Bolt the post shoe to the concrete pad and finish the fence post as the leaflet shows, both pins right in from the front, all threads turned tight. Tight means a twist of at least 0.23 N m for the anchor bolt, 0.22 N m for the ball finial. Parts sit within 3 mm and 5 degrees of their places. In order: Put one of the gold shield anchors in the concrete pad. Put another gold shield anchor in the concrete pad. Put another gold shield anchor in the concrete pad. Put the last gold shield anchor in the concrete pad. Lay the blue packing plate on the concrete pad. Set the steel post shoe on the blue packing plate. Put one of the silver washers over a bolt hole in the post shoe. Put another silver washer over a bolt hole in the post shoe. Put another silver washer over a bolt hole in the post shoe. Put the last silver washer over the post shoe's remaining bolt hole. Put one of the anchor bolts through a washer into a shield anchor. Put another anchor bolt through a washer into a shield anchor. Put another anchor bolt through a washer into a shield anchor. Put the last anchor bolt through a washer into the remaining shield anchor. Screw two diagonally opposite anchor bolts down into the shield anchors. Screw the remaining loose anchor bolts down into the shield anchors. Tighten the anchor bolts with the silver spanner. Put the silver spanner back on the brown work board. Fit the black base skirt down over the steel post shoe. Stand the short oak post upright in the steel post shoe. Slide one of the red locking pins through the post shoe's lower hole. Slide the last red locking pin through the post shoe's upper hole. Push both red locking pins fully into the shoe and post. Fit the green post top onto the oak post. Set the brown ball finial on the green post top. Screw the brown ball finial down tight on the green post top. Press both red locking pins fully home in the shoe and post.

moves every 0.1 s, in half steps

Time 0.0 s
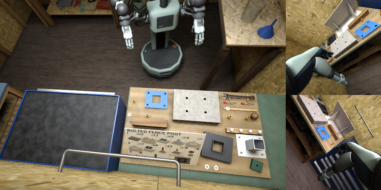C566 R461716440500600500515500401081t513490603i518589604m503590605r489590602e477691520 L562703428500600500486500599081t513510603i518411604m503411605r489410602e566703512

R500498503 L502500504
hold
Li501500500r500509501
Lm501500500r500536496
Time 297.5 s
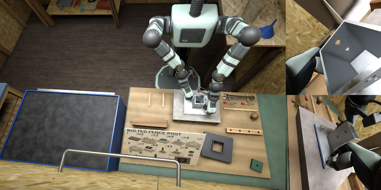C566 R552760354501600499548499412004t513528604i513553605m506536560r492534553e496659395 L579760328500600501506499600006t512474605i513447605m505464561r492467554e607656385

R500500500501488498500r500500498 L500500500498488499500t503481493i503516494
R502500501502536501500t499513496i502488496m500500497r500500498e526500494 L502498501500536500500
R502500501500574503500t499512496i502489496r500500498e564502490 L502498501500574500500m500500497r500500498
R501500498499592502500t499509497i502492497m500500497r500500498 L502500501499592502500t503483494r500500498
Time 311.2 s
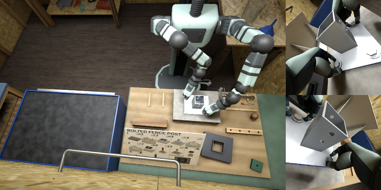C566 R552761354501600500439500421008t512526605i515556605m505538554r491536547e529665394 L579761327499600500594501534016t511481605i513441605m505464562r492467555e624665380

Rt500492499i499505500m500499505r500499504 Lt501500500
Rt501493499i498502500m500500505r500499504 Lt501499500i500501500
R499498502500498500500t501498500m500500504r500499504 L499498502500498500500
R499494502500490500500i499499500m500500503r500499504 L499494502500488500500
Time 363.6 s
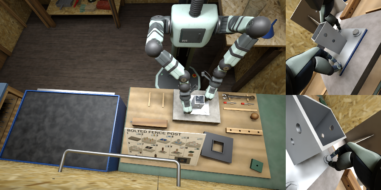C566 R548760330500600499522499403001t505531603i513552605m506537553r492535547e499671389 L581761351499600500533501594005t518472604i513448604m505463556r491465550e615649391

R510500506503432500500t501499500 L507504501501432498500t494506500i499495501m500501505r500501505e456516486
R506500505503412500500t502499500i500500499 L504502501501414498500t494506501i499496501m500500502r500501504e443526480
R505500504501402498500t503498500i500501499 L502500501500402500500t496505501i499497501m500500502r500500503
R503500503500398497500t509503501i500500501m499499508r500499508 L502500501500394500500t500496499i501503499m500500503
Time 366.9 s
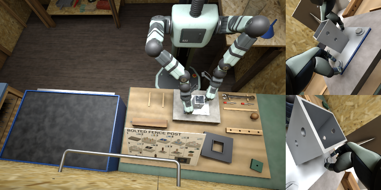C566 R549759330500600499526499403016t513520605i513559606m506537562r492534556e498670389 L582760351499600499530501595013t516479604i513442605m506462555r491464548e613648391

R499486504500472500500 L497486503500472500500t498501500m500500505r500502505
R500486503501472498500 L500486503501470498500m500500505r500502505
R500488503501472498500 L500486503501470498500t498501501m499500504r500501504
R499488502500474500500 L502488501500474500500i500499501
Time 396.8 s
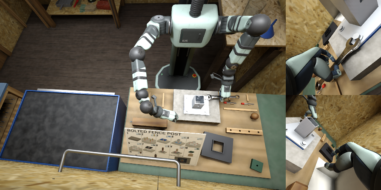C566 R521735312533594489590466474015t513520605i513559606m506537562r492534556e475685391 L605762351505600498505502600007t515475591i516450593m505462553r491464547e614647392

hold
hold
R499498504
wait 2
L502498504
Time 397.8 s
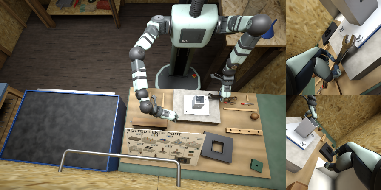C566 R521735312533594489590466474015t513520605i513559606m506537562r492534556e475685392 L606762351505600498505502600007t515475591i516450593m505462553r491464547e614647392

L493498499
L494498500
Lt501493497
Lt500497500i500503500
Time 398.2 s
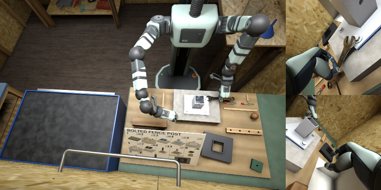C566 R521735312533594489590466474015t513520605i513559606m506537562r492534556e475685392 L604762351505600498505502600000t516468588i517458588m505462553r491464547e613647392

Lt499503503i499497503m500501509r500503509
Lt498500503i499500503
Lt499497502
Lt499495500
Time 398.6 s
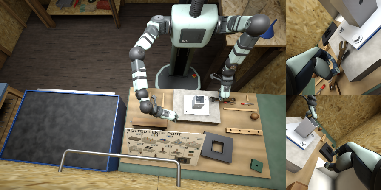C566 R521735312533594489590466474015t513520605i513559606m506537562r492534556e475685392 L604762351505600498505502600000t514468591i516457592m505463562r491467555e613647392

Lt500495500
Lt500498499i500503499
L502498501500500503500i501503498m500500499r500500499
L504496501501496511500t500504499i500497499m500501500
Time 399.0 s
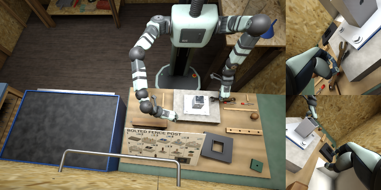C566 R521735312533594489590466474015t513520605i513559606m506537562r492534556e475685392 L604762351504600498505502600000t514466591i516457592m505463562r491467555e614647392

L508492499501494520500t500511500i499487500
L511490499503492527500t500514500i498482500m500500501r500500501
L514490499504490530500t500513501i498486500
L514490499504490530500
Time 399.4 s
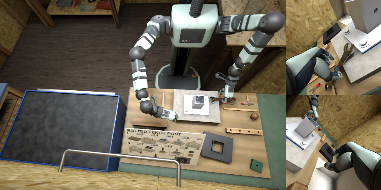C566 R521735312533594489590466474015t513520605i513559606m506537562r492534556e475685392 L606761351486599500498500600015t514480591i514441592m505464562r491467556e629647395

L511488499504490530500t499503500
L511490499502490531500
L510494501502492528500t500500499
L507506501503494521500
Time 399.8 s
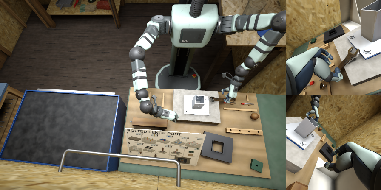C566 R521735312533594489590466474015t513520605i513559606m506537562r492534556e475685392 L608759350462593501491495600019t514483591i514439592m505463562r491467556e645651399

L504516501502496510500
L502512501500498503500
hold
hold
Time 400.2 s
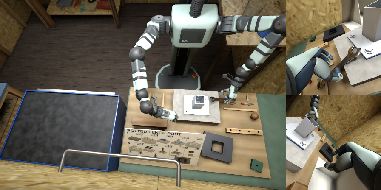C566 R521736312533594489590466474015t513520605i513559606m506537562r492534556e475685391 L608761350460592501490494599019t514483590i514439592m505463562r491467556e648654398

hold
hold
hold
L500514503
L502526504500500497500
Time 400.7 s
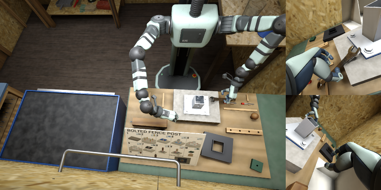C566 R521735312533594489590466474015t513520605i513559606m506537562r492534556e475685391 L608762350460592501490494599019t514483590i514439592m505463562r491467556e648655397

L503526503
L502520501
L500514503
L500512503
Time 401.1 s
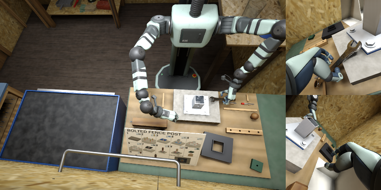C566 R521735312533594489590466474015t513520605i513559606m506537562r492534556e475685391 L609767350461592501490494599019t514483590i514439592m505463562r491467556e649659394

L500508503
hold
hold
Lt500499500i500502500
Lt500495500i500505500
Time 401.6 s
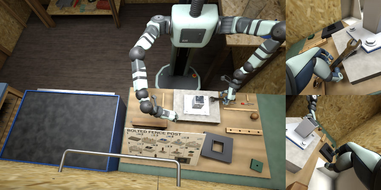C566 R521735312533594489590466474015t513520605i513559606m506537562r492534556e475685392 L609769350461592501490494599018t514482590i514440592m505463562r491467556e649660393

hold
Li501505500
Li501505500
Lt501498500i501505500
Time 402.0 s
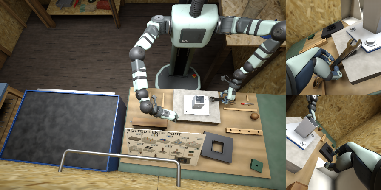C566 R521735312533594489590466474015t513520605i513559606m506537562r492534556e475685392 L609769350461592501490494599010t514477590i515446592m505463562r491467556e649660393

Lt501498500i501505500
Lt500497500i500505500
Lt500497500i500505500
Lt500497500i500505500
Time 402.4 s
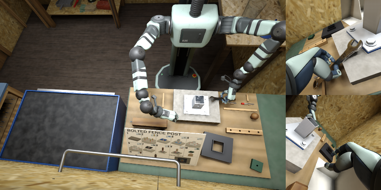C566 R521735312533594489590466474015t513520605i513559606m506537562r492534556e475685391 L609768350461592501490495599004t514474590i515451592m506463562r491467556e649660393

Lt500497500i501505500
Lt500497500i501505499
Lt500496500i501504499
Lt500496500
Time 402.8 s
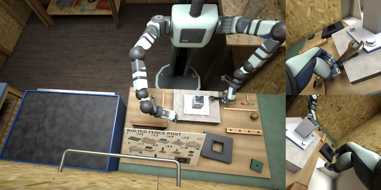C566 R521735312533594489590466474015t513520605i513559606m506537562r492534556e475685391 L609768350461592501490494599000t514470590i516457591m506463562r491467556e649660393

Lt500496500
Lt500496500
Lt500496500
L499494502t500496500
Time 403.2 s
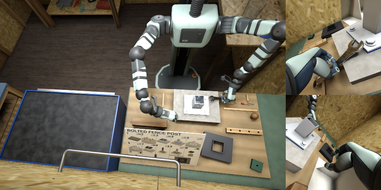C566 R521735312533594489590466474015t513520605i513559606m506537562r492534556e475685391 L609768350461592501490494599000t514466590i516457591m506463562r491467556e649660393

L499488502t500501500
L499484502t500498498i500504498m500500499r500500499
L500486503t501495497i501506497m500500497r500500497
L500490503t501494497i501506497
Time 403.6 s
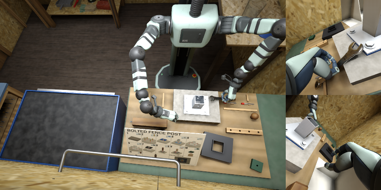C566 R521735312533594489590466474015t513520605i513559606m506537562r492534556e475685391 L609766350461592501490495599000t514466590i517458591m506463560r491466554e648658395

Lm500500497r500500497
Lt501494497m500500497r500500498
Li501506497r500500498
Lt501498499i500502499m500500497r500500498
Lr500499498
hold
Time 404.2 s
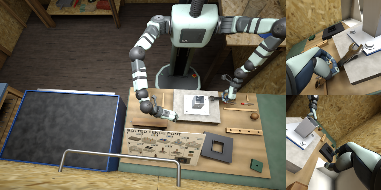C566 R521735312533594489590466474015t513520605i513559606m506537562r492534556e475685391 L609765350461592501490494599000t514467590i516458591m506463556r491466550e648657395

Li501501499m500500501r500499500
Lt501498499
Lt500503500i500496500m500500502r500500502
Lt499511502i498487501m500500504r500501504
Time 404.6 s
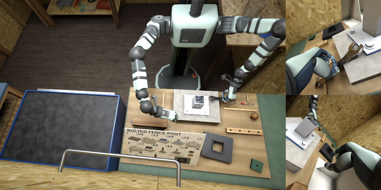C566 R521735312533594489590466474015t513520605i513559606m506537562r492534556e475685391 L609765350461592501490494599000t514468590i517455591m506463557r491465551e648657395

Lt499516500i498482500m500500505r500501505
Lt499514501i497485500
Lt500508500
Lt500502500
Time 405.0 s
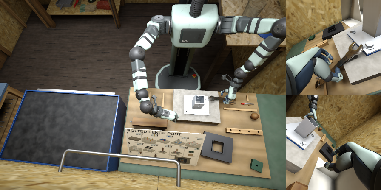C566 R521735312533594489590466474015t513520605i513559606m506537562r492534556e475685391 L609765350461592501490494599020t513483591i514438592m506463562r491466555e648657395

Lt500500499
L502496501
L502486501
L500476503
L497480503
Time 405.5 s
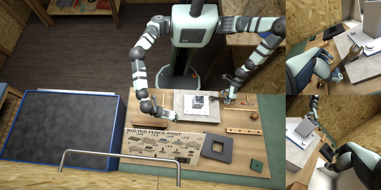C566 R521735312533594489590466474015t513520605i513559606m506537562r492534556e475685391 L609763350461592501490494599020t513483590i514438592m506463562r491466555e648655397

L499492502
hold
hold
hold
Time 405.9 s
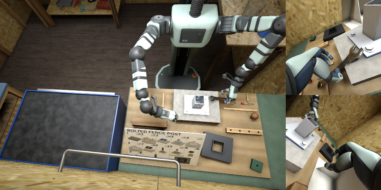C566 R521735312533594489590466474015t513520605i513559606m506537562r492534556e475685391 L609762350461592501490494599020t513483590i514438592m506463562r491466555e648654397

hold
L499512507497502497500
L499522510497502495500
L501522508
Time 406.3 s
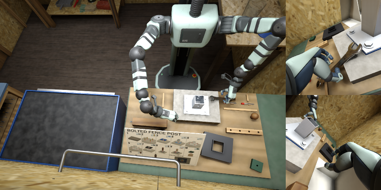C566 R521735312533594489590466474015t513520605i513559606m506537562r492534556e475685391 L609765351463593500491496600020t513483590i514438592m506463562r491466555e648656396

L502518504498500499500
L500516503498500499500
L500512503
L500506503
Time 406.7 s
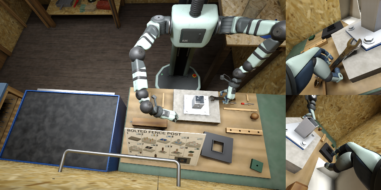C566 R521735312533594489590466474015t513520605i513559606m506537562r492534556e475685391 L609769351464593500491497600020t513483590i514438592m506463562r491466555e648659393

hold
L499500502
Lt501497500i501504500
Lt501495500i501505500
L500498503i501505500
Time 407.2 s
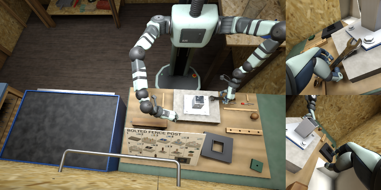C566 R521735312533594489590466474015t513520605i513559606m506537562r492534556e475685392 L609769351464593500491497600016t514481590i514441592m506463562r491466555e648660393

Li500505500
Li500505500
Lt500498500i500505500
Lt500497500i501505500
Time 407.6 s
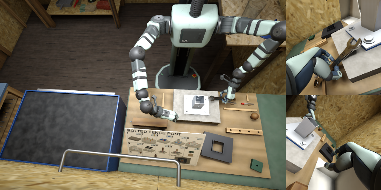C566 R521735312533594489590466474015t513520605i513559606m506537562r492534556e475685392 L609769351464593500491497600010t514477591i515447592m506463562r491466555e648660393

Lt500497500i500501500
Lt500497500i500499500
Lt500497500
Lt500497500
Lt500497500
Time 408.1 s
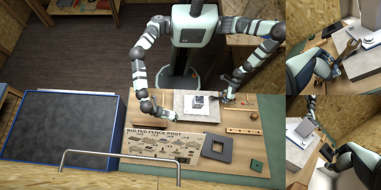C566 R521735312533594489590466474015t513520605i513559606m506537562r492534556e475685391 L609769351464593500491497600005t514473591i515447592m506463562r491466555e648660393

Lt500500499i500502499
Lt501498498i501505498m500500499r500500499
L499496502m500500497r500500497
L499490502t500497498
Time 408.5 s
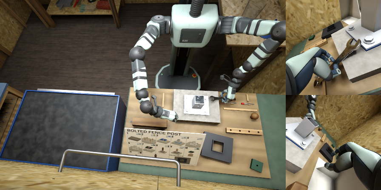C566 R521735312533594489590466474015t513520605i513559606m506537562r492534556e475685391 L609768351464593500491497600002t515472589i516451590m506463560r491466553e648659393

L500486503t500497499i500503500m500500497r500500498
L500486503t500497499i500503499m500500497r500500498
L500488503t500502502i500499502m499500504r500500503
Lt500499502i500501502
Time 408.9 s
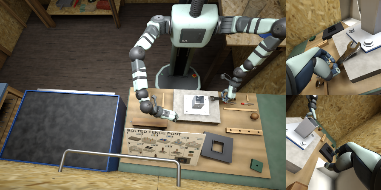C566 R521735312533594489590466474015t513520605i513559606m506537562r492534556e475685391 L609766351464593500491497600000t515470590i516452591m505464560r492466553e648657395

Lt500497502i500503502m500500504
Lt499495500i500505500
Lt500495500
Lt500496500
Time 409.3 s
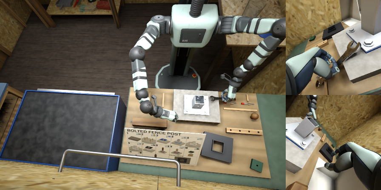C566 R521735312533594489590466474015t513520605i513559606m506537562r492534556e475685391 L609766351464593500491497600000t514466591i516456592m505464562r491466555e648657395

Lt500504500i499495500
Lt500508500i499492499
Lt500511500i499489499
Lt500511500i499489500
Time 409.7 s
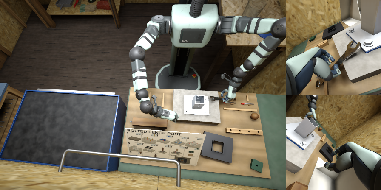C566 R521735312533594489590466474015t513520605i513559606m506537562r492534556e475685391 L609766351464593500491497600007t514475591i515446591m506463562r491466555e648657395

Lt499511500i499490500
hold
Lt499503500
hold
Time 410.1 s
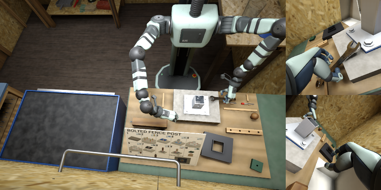C566 R521735312533594489590466474015t513520605i513559606m506537562r492534556e475685391 L609766351464593500491497600019t513483591i514438591m505463562r491466555e648657395

L500490503
L499478502
L499476502
hold
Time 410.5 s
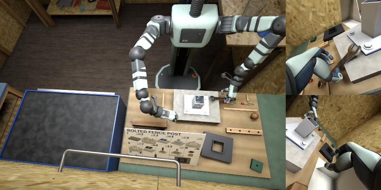C566 R521735312533594489590466474015t513520605i513559606m506537562r492534556e475685391 L609762351464593500491497600019t513483591i514438591m505463562r491466555e647654397

L500496503
hold
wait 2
L500510503503500500500
L502522501506500500500
